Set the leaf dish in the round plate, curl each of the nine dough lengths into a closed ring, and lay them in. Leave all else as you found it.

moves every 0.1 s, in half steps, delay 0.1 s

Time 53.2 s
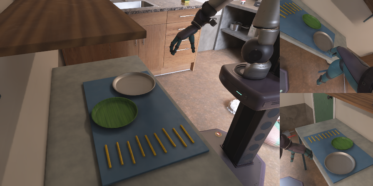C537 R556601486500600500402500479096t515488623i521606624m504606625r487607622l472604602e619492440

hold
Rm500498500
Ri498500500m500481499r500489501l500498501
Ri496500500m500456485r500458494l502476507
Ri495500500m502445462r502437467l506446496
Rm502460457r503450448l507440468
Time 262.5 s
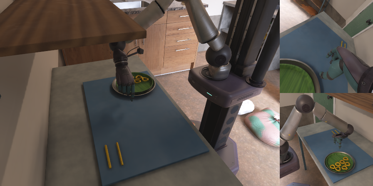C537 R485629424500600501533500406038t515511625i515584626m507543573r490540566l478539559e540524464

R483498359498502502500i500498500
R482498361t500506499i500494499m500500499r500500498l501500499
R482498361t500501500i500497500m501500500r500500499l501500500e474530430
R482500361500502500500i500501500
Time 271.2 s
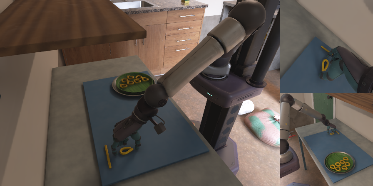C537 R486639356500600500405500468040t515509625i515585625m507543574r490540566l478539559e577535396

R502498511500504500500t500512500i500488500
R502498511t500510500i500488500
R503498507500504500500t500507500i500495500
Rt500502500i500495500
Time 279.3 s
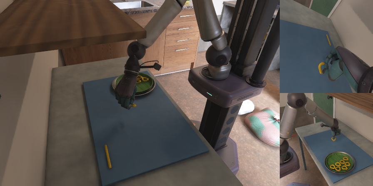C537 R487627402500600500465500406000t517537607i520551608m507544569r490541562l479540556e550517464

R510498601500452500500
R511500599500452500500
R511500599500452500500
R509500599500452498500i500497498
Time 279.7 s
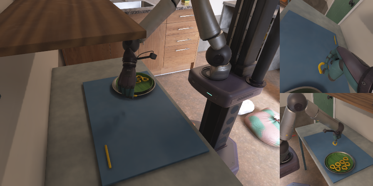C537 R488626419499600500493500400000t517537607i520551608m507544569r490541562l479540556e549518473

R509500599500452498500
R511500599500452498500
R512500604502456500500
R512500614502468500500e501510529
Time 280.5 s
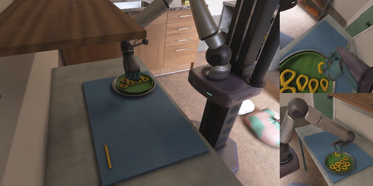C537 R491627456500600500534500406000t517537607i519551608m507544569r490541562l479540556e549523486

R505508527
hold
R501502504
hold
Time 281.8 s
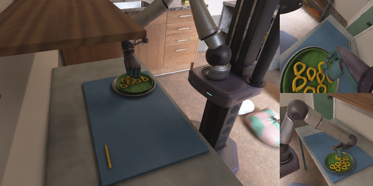C537 R492628461500600500535500406000t517537607i519551608m507544569r490541562l479540556e548524487

R508538487
R512538478
R513536474
R511536474
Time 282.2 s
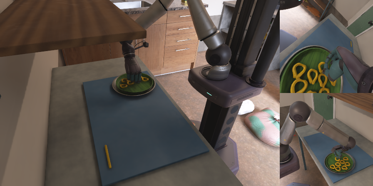C537 R493635457500600500535500406000t517537607i519551608m507544569r490541562l479540556e546526488

R509536481
R506530489
R505520495
hold
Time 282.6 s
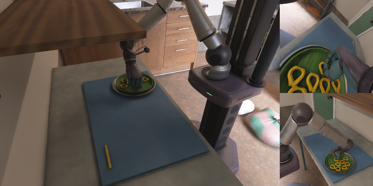C537 R494640455500600500535500406000t517537607i519551608m507544569r490541562l479540556e543527488

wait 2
R502498500
R502496500t500501499i500501499m500500501r500500501
Rt500498499i499506499m500500502r500500502l500500502
R502494500t500496500i499510500r500499503
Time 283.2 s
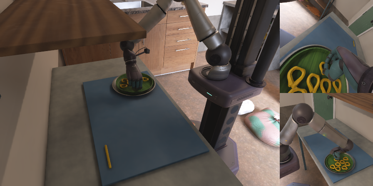C537 R494641455500600500535500406000t517537607i519552608m507544570r490541562l479540556e543528488

R502478500t500496500m499500502r500499503
R502456500m499500502r500500502l500500501
R502436500m500500502
R502430500m500500502r500500501
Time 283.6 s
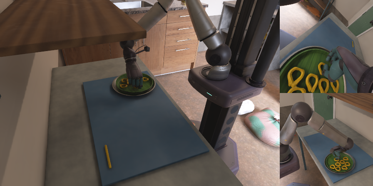C537 R494637455500600500535500406004t517533606i518561608m506544573r490540565l478540558e544526488

R502448500l500499501
hold
R500490500
hold
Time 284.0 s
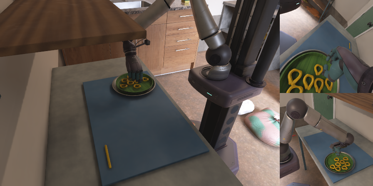C537 R494629455500600500535500406004t517533606i518561608m506543574r490540566l478539559e549522486

Rl501500500
hold
Rt500499501i499502502
Rt501493508i498510511
Rt501479517i497526517
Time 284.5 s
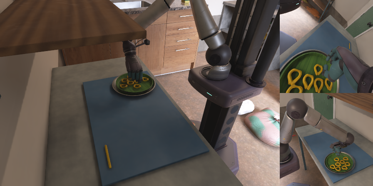C537 R494629455500600500535500406008t517531609i517565613m506543574r490540566l479539559e549522486

Rt499466516i497535513
Rt498467508i499529504
Rt498477500i501517498
Rt498488498i501507498
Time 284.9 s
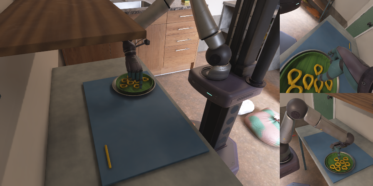C537 R494629455500600500535500406061t516496625i514601625m506543574r490540566l479539559e549522486

hold
hold
hold
R494498468t500512502i500489502
R485498436
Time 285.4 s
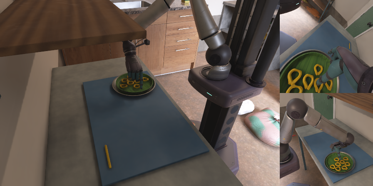C537 R494629454500600500534500406068t515490624i515602625m506543574r490540566l479539559e549522486

R476500398t500514501i500486501
R469500379t500510500i500489500
R467500366500502502500t500508499i500490499
R464498361t500509499i500490499
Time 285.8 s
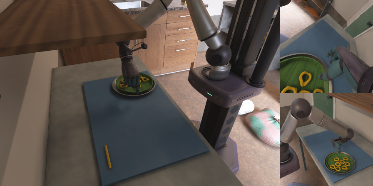C537 R490629439500600500535500406045t515505625i515587626m506543574r490540566l479539559e545524482

R466498360t500509500i500496500
R464498359t500504500i500496500
R464498359t500503500
R464498359i500496500
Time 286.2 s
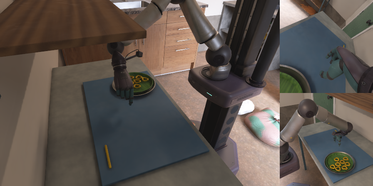C537 R483629415500600500534500406033t515513624i515580625m506543574r490540566l479539559e537527473

R464498361500502502500t500506500i500492500m500500498r500500498l500500498
R466498362t500501500i500498500m501500500r499500500l500500501
R466498362i500502500m500500501r500500501l500500501
R466500362r500500501
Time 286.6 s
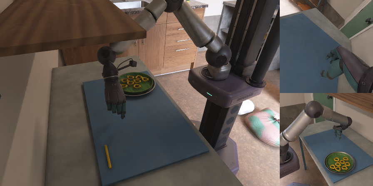C537 R476629389500600500533500406028t515516624i515576625m507543574r490540566l479539559e527535458

R466502362
R466506362i500501500
R466510362500502500500
R465516368
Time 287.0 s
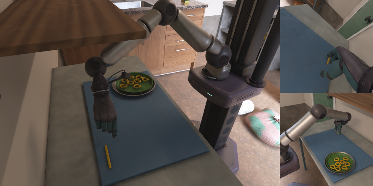C537 R471629369500600500533500406030t515516624i515578625m506544575r490540566l479539560e522542447

R473526391
R480530419
R490530455
R495522481
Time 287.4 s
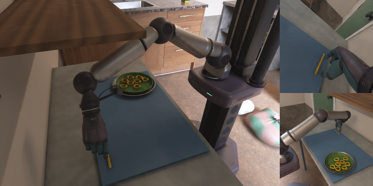C537 R466634351500600501533501405030t515516624i515578625m506544575r490540566l479539560e518556432

R499514496
R500506500498500502500
hold
hold
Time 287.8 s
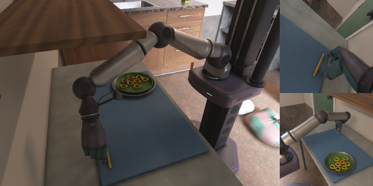C537 R466636349500600500533500405030t515516624i515578625m506544575r490540566l479539560e517559430

hold
hold
hold
R501496504
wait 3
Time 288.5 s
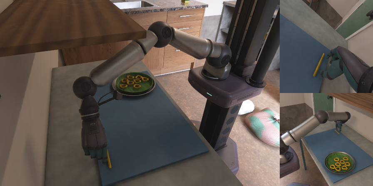C537 R466636349499600500532500405030t515516624i515578625m506544575r490540566l479539560e517559430

R500498502
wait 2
R500506502500502500500t501494500i500506500
R500512502t501485500i500515500
R502516502t500486500
R506512503500502500500
